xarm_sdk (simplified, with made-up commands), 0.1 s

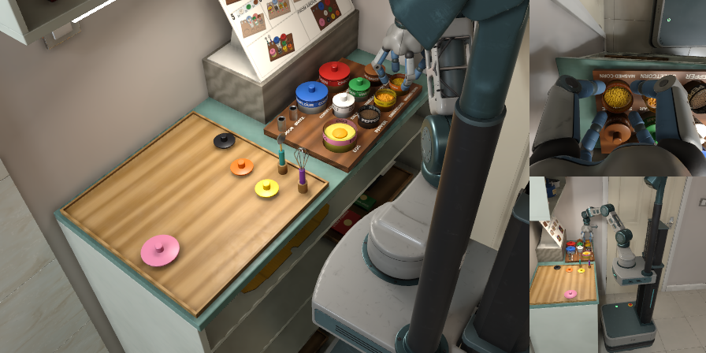R 339 -529 886, 0 0 -100, 72 70 0, 63, tips 0 -41 157, 41 0 157, 0 41 157, -41 0 157. Base. Camera -188 668 1838, 46 -53 -72, -80 -60 -7
arm.set_servo_cartesian([338.7, -528.5, 885.8, 179.9, -0.2, 134.3])
arm.set_gripper_position(332)
arm.move_thumb(0.0, -40.7, 156.6)
arm.move_index(40.7, 0.0, 156.7)
arm.move_middle(0.0, 41.0, 156.7)
arm.move_ring(-41.0, 0.0, 156.9)
base.move(0.0, 0.0, 0.0)

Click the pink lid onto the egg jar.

arm.set_servo_cartesian([344.0, -508.3, 927.6, 179.9, -0.3, 134.3])
arm.set_gripper_position(361)
arm.move_thumb(0.0, -43.4, 157.3)
arm.move_index(43.1, 0.0, 157.5)
arm.move_middle(0.0, 44.2, 157.1)
arm.move_ring(-43.6, 0.0, 156.8)
base.move(-0.1, 0.0, 0.0)
